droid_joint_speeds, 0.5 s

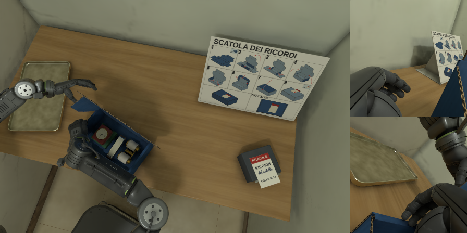R joints 86 1 -81 89 55 -58 40, 489 216 866, 14 17 -98, 57 79 22, 26, tips 13 20 104, 18 58 105, 3 58 105, -11 59 102, -23 61 92. L joints 89 63 -84 82 136 -42 9, 612 240 939, -2 -82 -57, -99 11 -13, 69, tips 10 1 105, 17 -81 105, 4 -80 105, -10 -81 102, -23 -80 90. Torso joints 531. Base. Camera 446 -238 1769, 29 17 -94, 48 -88 -1

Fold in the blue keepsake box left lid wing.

[0.00, 0.00, 0.00, 0.00, 0.00, 0.00, 0.00, 0.66, 0.000, 0.000, 0.000, 0.000, 0.000, 0.000, -0.001, 0.002, -0.001, 0.000, 0.000, 0.000, 0.000, 0.000, 0.000, 0.01, -0.01, -0.01, 0.01, -0.02, -0.01, 0.05, 0.08, 0.004, 0.001, -0.001, 0.000, 0.000, 0.000, 0.000, 0.000, 0.000, 0.000, 0.000, 0.000, 0.000, 0.000, 0.000, 0.000, 0.000, 0.000, 0.000]
